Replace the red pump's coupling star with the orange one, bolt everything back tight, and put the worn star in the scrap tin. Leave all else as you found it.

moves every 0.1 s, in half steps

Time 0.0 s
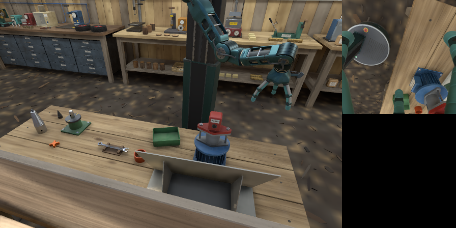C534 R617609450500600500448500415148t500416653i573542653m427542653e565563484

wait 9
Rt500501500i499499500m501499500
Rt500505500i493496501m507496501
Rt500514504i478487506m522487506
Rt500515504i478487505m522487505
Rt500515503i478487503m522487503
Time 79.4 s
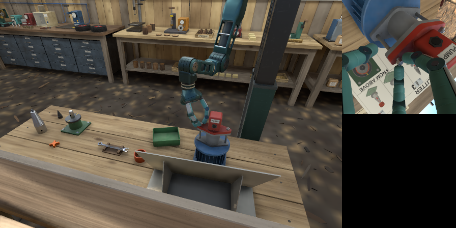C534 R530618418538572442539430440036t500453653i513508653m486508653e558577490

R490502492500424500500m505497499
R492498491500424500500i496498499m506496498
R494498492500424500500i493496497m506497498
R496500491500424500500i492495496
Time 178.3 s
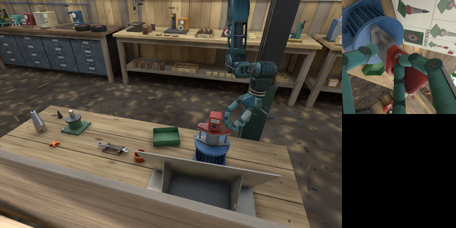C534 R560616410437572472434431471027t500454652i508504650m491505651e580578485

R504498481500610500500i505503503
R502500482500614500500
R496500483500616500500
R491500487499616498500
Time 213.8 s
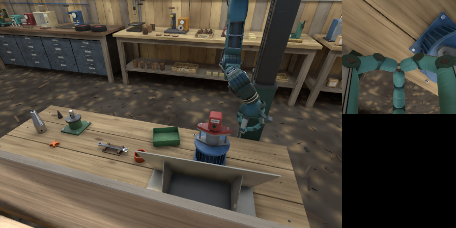C534 R582632418500600501402500518007t500488635i510506635m489506635e574579486

R553598551507508496500
R549598549502510496500
R542598542497512499500
R532594534495512503500
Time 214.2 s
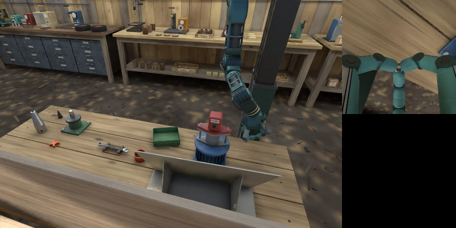C534 R592653428502600503403501525007t500488635i510506635m489506635e577581495

R519580521495508503500
R506564508497504502500
R500546500
R500530500
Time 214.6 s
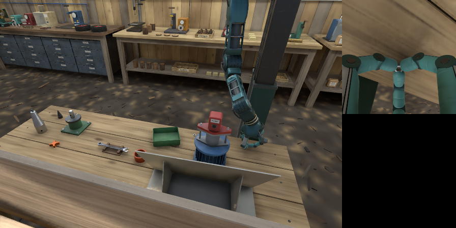C534 R595668431500600501404499529007t500488635i510506635m489506635e578581495

R500514500
hold
hold
hold
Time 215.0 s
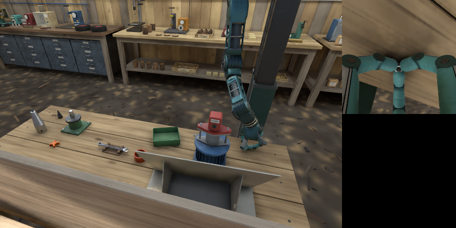C534 R595670431500600501404500529007t500488635i510506635m489506635e578581494

Rt500506496i492495494m509494494
Rt500502499i497498498m503498498
Rt500499500i501500500m499500500
Rt500499500
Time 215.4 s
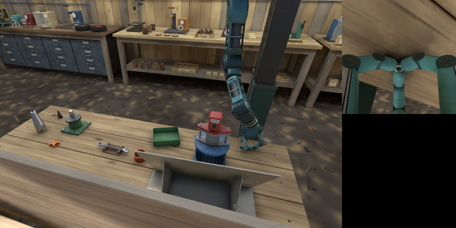C534 R595670431500600501404500529009t500487635i511506636m488507636e578581494

Rt500498499i501501499m499501499
Rt500498499i502501499m498501499
Rt500494500i506503500m495503500
Rt500492501i509505501m492504501
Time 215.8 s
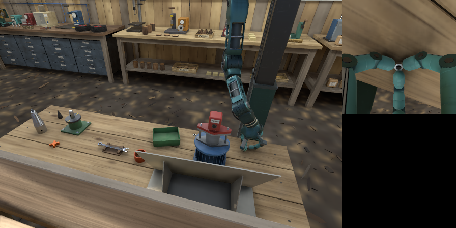C534 R595670431500600501404500529018t500482635i515508635m485509635e578581494

Ri507504501m494503501
Rt500496501
hold
hold
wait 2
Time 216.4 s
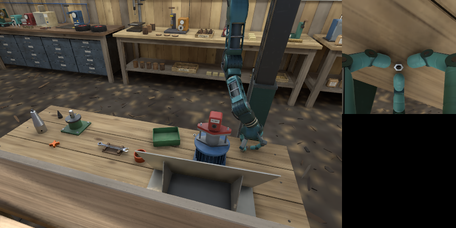C534 R595670431500600501404500529030t500477636i520512636m480511636e578581494

R500476500t500495500i505503500m495503500
R499450498t500490502i509505503m490506503
R494432494501496497500t500487507i514508510m486508510
R489424491502490496500t500485515i515509516m484509516
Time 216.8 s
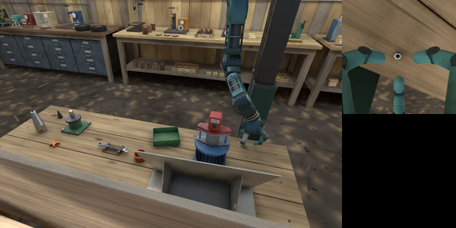C534 R594661430501600501404501528048t500468639i528516640m472516640e578582497

R478412478502486496500t500484513i516509512m485509512
R466404467499486498500t500483508i515509507m485509507
R459402460495488503500t500482503i514508502m486508502
R455404458491488508500t500487500
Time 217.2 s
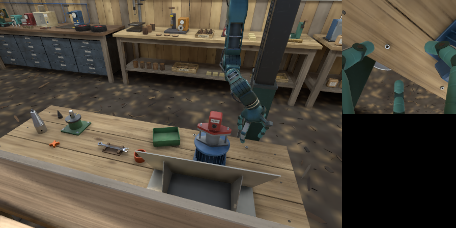C534 R588641424502600499402502518092t500447653i547527653m453527653e576581494

R452406457488490511500t500492500
R451410458487492513500
R448412458486496514500t500499500
R445412457486502514500
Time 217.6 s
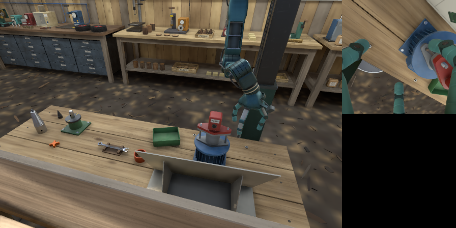C534 R575618414492599487401493513105t500439653i552530653m447530653e574579486

R438416464489514512500
R427422474493526507500
R413434485502546499500
R405446494508564487500
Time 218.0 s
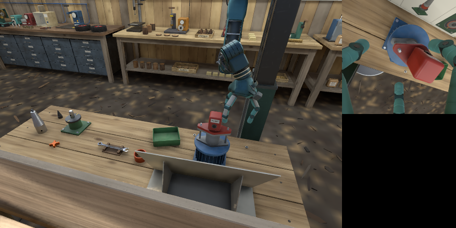C534 R558602409486598488408492538105t500439653i552530653m447530653e568576479

R406466503515576476500
R416482510516574470500
R451494509510548479500
R483498504
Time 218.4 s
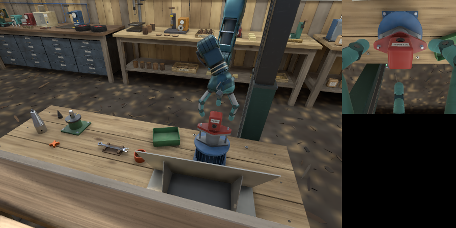C534 R544599411501600500432501573105t500439653i552530653m447530653e559572475

hold
R506500501501500502500
hold
hold
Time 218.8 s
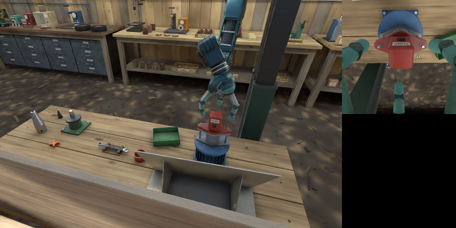C534 R545599411501600501432500573105t500439653i552530653m447530653e559572475

hold
hold
R500530500
R500562500
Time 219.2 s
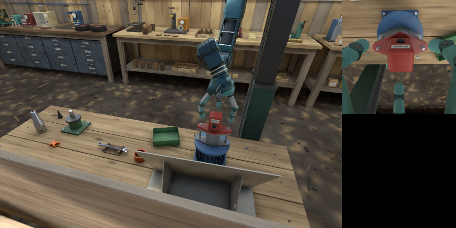C534 R544603411501600501432500573105t500439653i552530653m447530653e559573476

R501574502
R498572501
R498564501
R498552501
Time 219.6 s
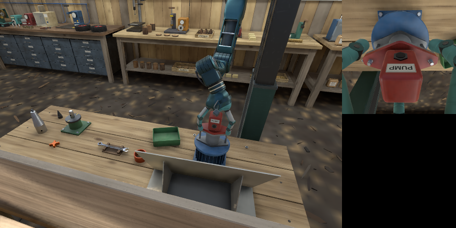C534 R544618411501600501432500573105t500439653i552530653m447530653e561575480

R500540500
R502530499
R502516499
hold
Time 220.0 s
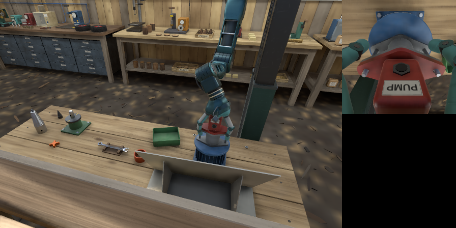C534 R544623411501600501432500573105t500439653i552530653m447530653e562576481

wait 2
Rt500506500i496498500m504498500
hold
Ri496498500m504498500
Ri496498500m504498500
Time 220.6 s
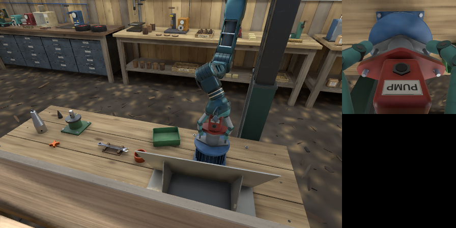C534 R544623411501600501432500573096t500445653i549528653m451528653e562576481

Ri496498500m504498500
Rt500501500i496498500m504498500
Rt500503500i496498500m504498500
Rt500504500i496498500m504498500
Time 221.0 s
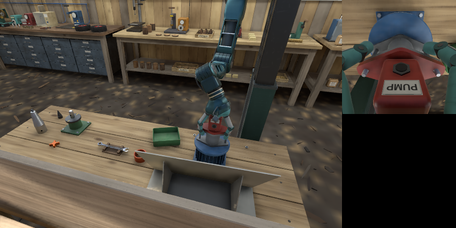C534 R544623411501600501432500573088t500446653i545526653m455526653e562576481

Rt500504500i496498500m504498500
Rt500505500i496498500m504498500
Rt500505500i496497500m500500499
Rt500505500i496497498m499500500
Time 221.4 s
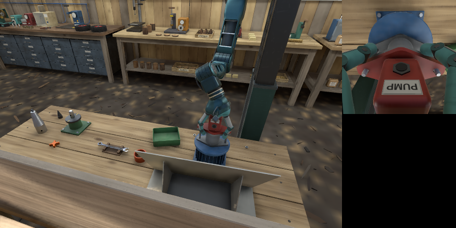C534 R544623411501600501432500573081t500451653i541524653m457525653e562576481

Rt500505499i496497497
R500500500t500505497i501500500
Rt500505495
Rt500505494
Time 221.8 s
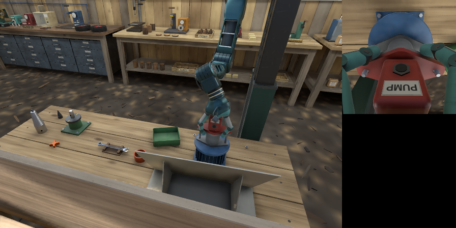C534 R544623411501600501432500573077t500458649i541523652m455526653e562576481

Ri497498500
Rt500512499i480488495m518490497
Rt500524495i464479485m535480489
R499500503t500533489i456475476m546473479
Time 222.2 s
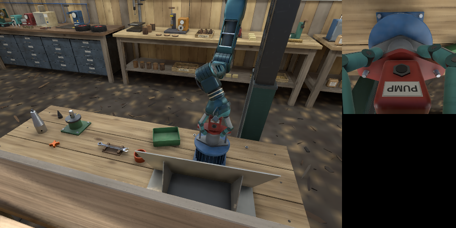C534 R544623410501600500432500573069t500463648i535520651m456525652e562576481

Rm547473478
Ri460477477
Ri461478478m546473479
Ri461478478
Ri461478478
R500496507
R500488507i461479478
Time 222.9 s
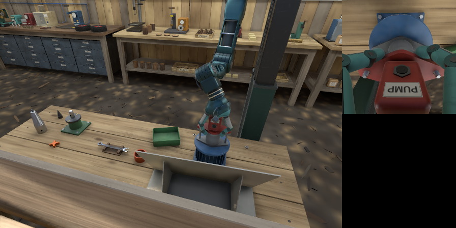C534 R544623410501600500432501573067t500465648i534520651m456526652e562576481

R500478507i460479478
R500468507t500527487i460479478m546473479
R500454507t500527488i461477477
R500440507
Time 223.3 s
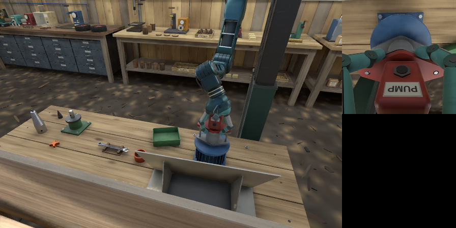C534 R544620410501600500432500573066t500467648i533519651m455526653e562575481

R500432507
R501428509
R501432509t500519491m548472478
R502438511
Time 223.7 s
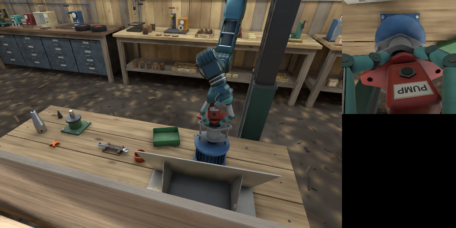C534 R544608409500600499432501573058t500474645i531518651m457525653e560574478

R503438508
R502436503t500511495i468482481m545475480
R501444502i468483481m545475480
Ri468483481m546475480
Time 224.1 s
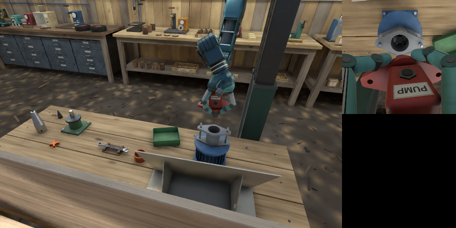C534 R544597411501600500432500573052t500478644i527515649m457525652e558572475

R499488498i468483481m546475480
R500494500i467484481m546475480
Ri467484481m546476480
Ri467484481m546476480
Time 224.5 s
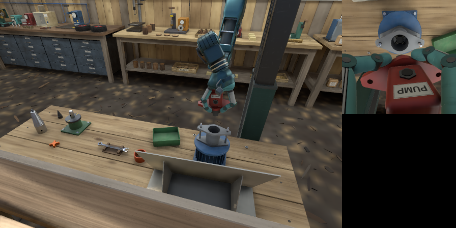C534 R544596410501600500432500573052t500478645i527515649m457525652e558571474

Ri467485481m546476480
R504492502i467485481m546476480
Ri467485481m546476480
Ri466485481m546476480
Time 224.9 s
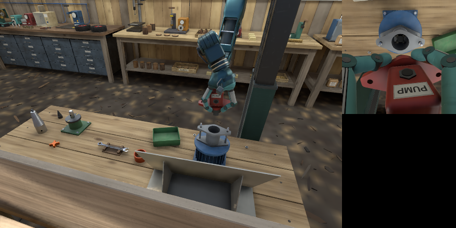C534 R544596411501600500432500573052t500478645i527515649m457525652e558571474

Ri466486481m546476480
Rt500510495i466486481m546477480
R501494502501500502500i466486480m547477479
R501506497499502506500i466486480m547477479
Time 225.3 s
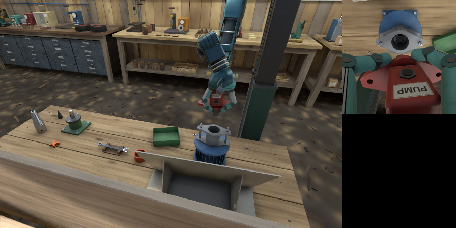C534 R544596411500600500432500573052t500478645i527515649m457525652e558571474

R500520493497504509500i466487480m547477479
R502526492495504511500i466487480m547477479
R503526491495504511500i466487480m547477479
R504526492495504511500t500509496i465487481m547477480
